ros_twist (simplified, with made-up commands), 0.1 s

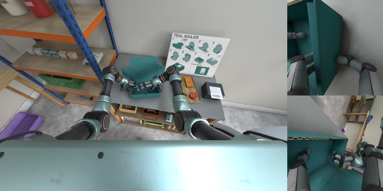R 516 2 76, -19 80 -56, -30 50 81, 126, tips 0 -72 146, 12 74 146, -12 74 147. L 565 99 15, 3 -48 -88, -7 88 -48, 11, tips 0 11 126, 12 -16 130, -12 -17 130. Base. Head 0 60. Camera 115 0 688, 50 0 -87, 0 -100 0

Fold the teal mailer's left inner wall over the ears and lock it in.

right_twist: {linear: {x: 0.000, y: 0.000, z: 0.000}, angular: {x: 0.00, y: 0.00, z: 0.00}}
right_gripper: {position: 0.126}
right_thumb: {thumb_x: 0.000, thumb_y: 0.000, thumb_z: 0.000}
right_index: {index_x: 0.000, index_y: 0.000, index_z: 0.000}
right_middle: {middle_x: 0.000, middle_y: 0.000, middle_z: 0.000}
left_twist: {linear: {x: 0.000, y: 0.000, z: 0.000}, angular: {x: 0.00, y: 0.00, z: 0.00}}
left_gripper: {position: 0.000}
left_thumb: {thumb_x: 0.000, thumb_y: -0.009, thumb_z: 0.000}
left_index: {index_x: 0.000, index_y: 0.000, index_z: 0.000}
left_middle: {middle_x: 0.000, middle_y: 0.000, middle_z: 0.000}
cmd_vel: {linear: {x: 0.000, y: 0.000}, angular: {z: 0.00}}
head: {pan: 0.00, tilt: 0.00}
